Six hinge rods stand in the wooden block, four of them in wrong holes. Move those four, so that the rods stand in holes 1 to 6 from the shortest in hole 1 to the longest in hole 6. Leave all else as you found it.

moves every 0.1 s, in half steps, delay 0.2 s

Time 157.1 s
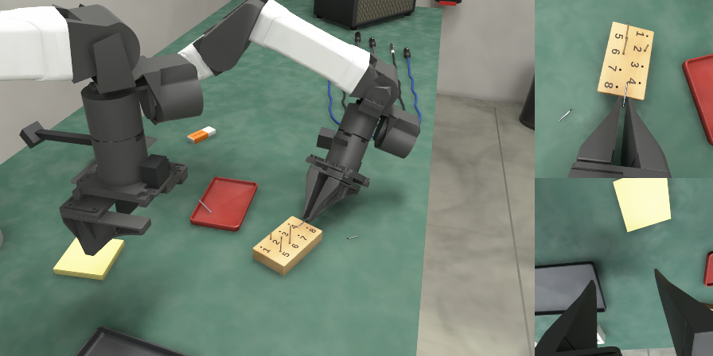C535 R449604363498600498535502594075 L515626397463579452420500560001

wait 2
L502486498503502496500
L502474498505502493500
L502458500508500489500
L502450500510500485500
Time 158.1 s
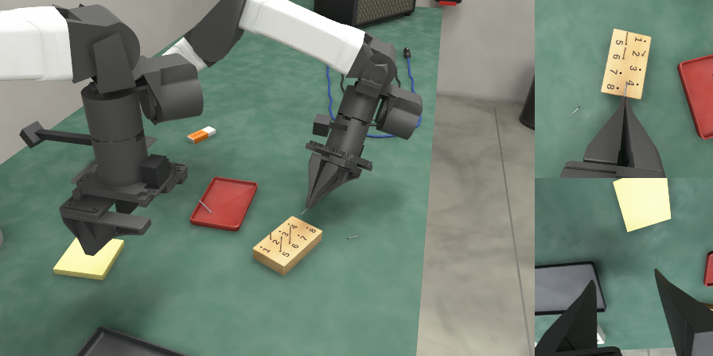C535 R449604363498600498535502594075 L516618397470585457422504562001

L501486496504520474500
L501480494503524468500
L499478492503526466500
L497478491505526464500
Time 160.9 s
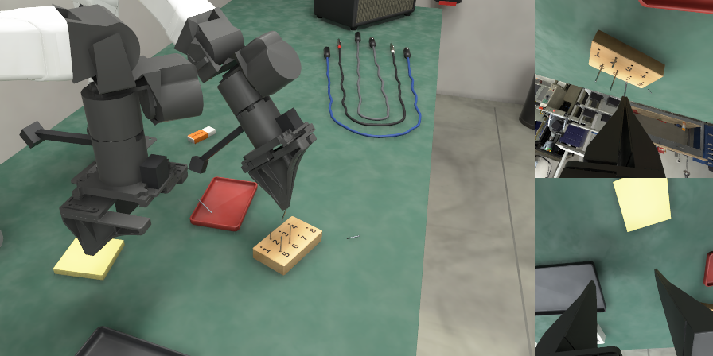C535 R449604363498600498535502594075 L507614390557571459548513587001

L494504499504518474500
hold
hold
hold
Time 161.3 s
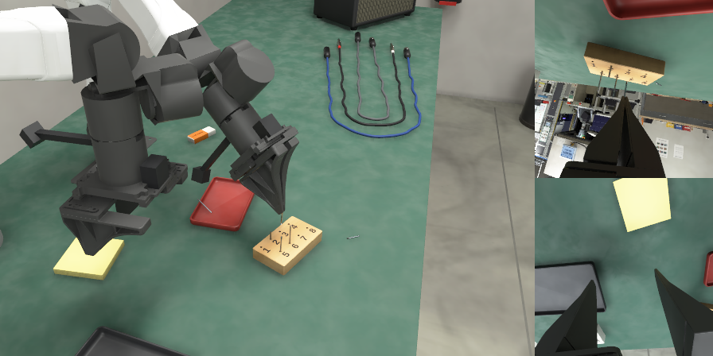C535 R449604363498600498535502594075 L506615390563562452560501580001

L498510498500500500500
L498518498500500502500
L496522497
L494520499500500502500
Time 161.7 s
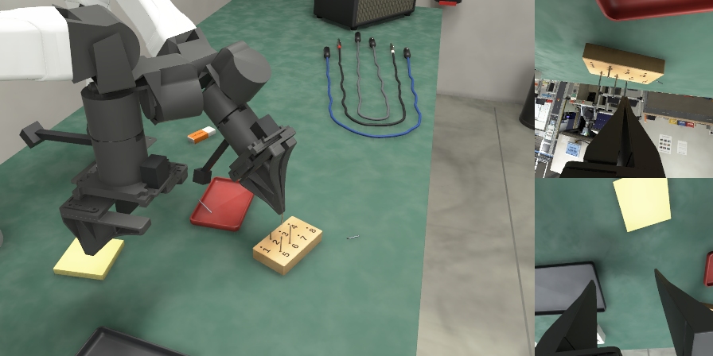C535 R449604363498600498535502594075 L506616390563561452560501580001

hold
hold
hold
L498506500502502500500
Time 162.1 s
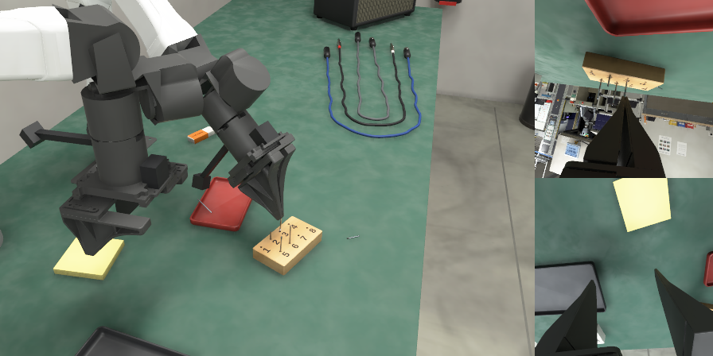C535 R449604363498600498535502594075 L506618390562562452560501580001

L500508500502504498500
L497514504503504496500
L491516503
L493516505
hold
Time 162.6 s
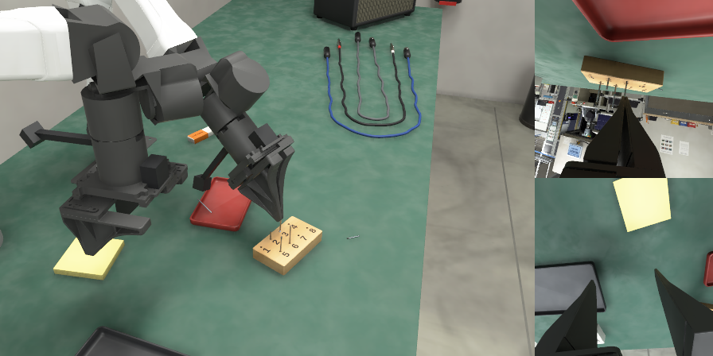C535 R449604363498600498535502594075 L505619390563561452561500579001

L496506501
hold
hold
L496510501498502498500
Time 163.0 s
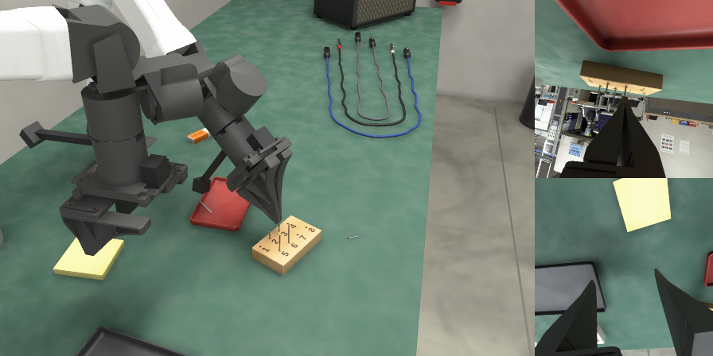C535 R449604363498600498535502594075 L505620390563561451561500579001

L493516503495502495500
L492518501493502493500
L494514501493500491500
L497510504
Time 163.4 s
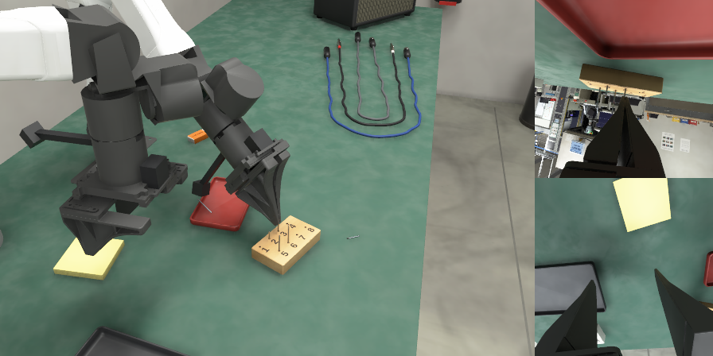C535 R449604363498600498535502594075 L504622390564558450562500579001

hold
hold
hold
L493510505502500502512
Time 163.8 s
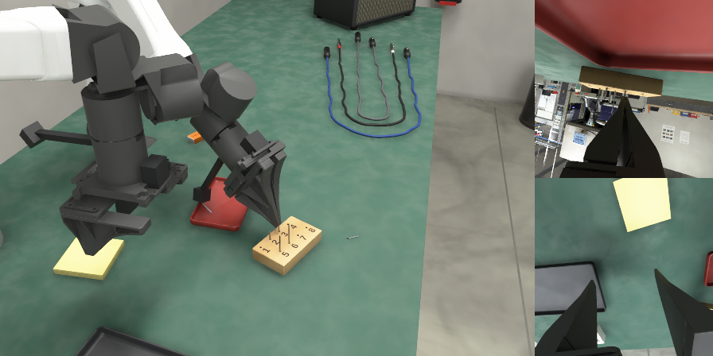C535 R449604363498600498535502594075 L505622390567554448562499579001

hold
hold
hold
hold
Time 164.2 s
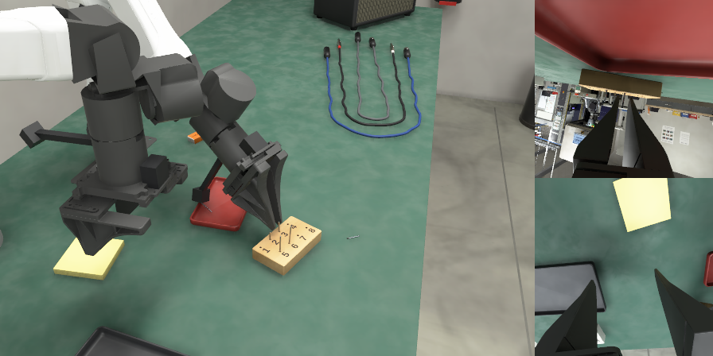C535 R449604363498600498535502594075 L504622391566554448562500579013

hold
L498488500500500500500
L500472498
L502456498
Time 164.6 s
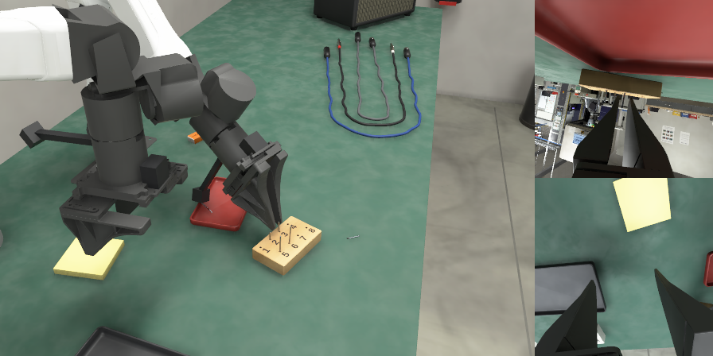C535 R449604363498600498535502594075 L504622390566554448562499579013

L507450497
L512460500499494504500
L518474501501486508500
L522482503500482512500
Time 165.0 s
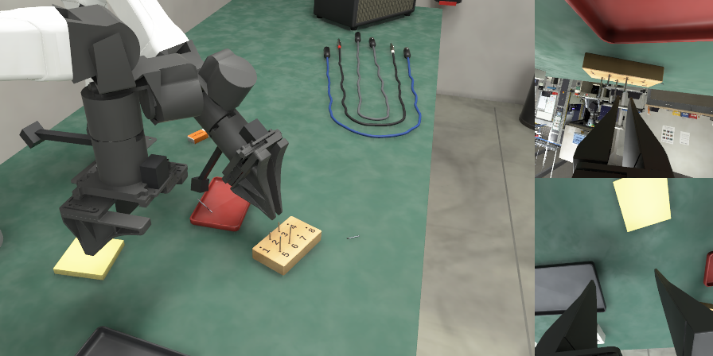C535 R449604363498600498535502594075 L505616391566555449561500579013

L528486504502478516500
L538488504503474521500
L546488505504470525500
L554490506506466527500
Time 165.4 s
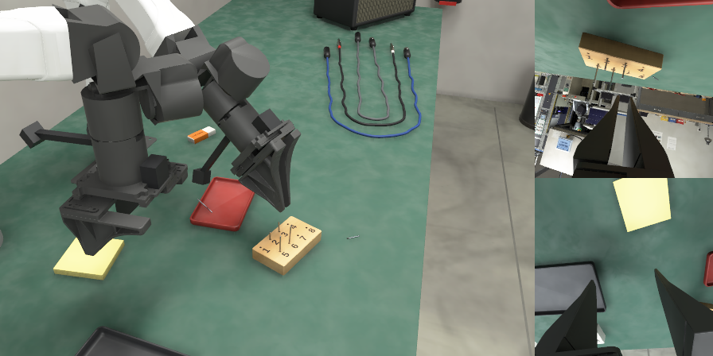C535 R449604363498600498535502594075 L510613391566563459549505587013

L556492507506464529500
L556498505506464529500
L556502505506464529500
L556508507506466529500
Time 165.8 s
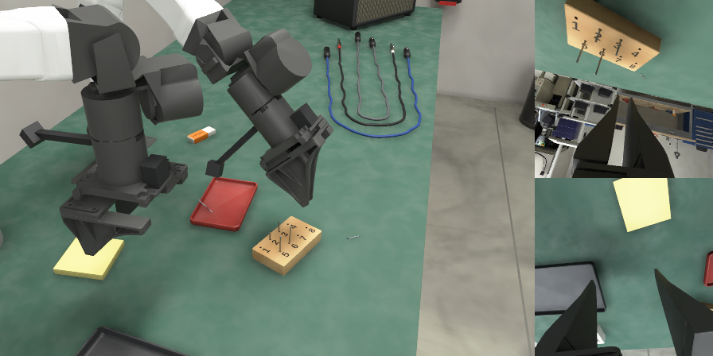C535 R449604363498600498535502594075 L519611391562573473531509595013

L556512507506466529500
L553520508506464529500
L549526508506464529500
L543534509506464529500
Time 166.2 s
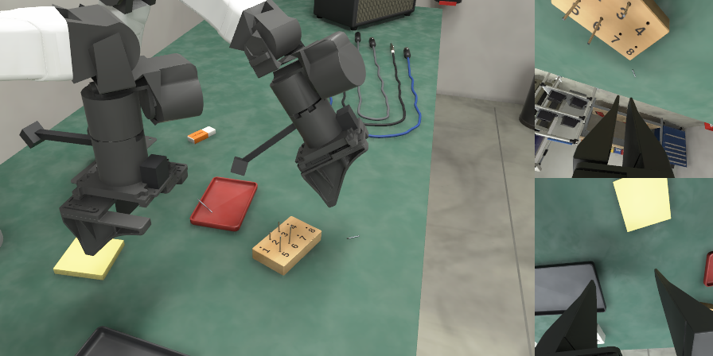C535 R449604363498600498535502594075 L529613392552585488507509599013

L537542508506464529500
L529550507504464529500
L521554505504466529500
L513552506504468527500
